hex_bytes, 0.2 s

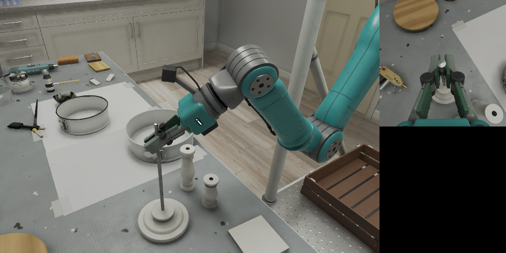R -72 329 437, -78 62 -8, -11 0 99, 6. Camera 574, 0 55 83, 100 0 0

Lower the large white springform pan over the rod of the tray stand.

8527DE808800800800FFF
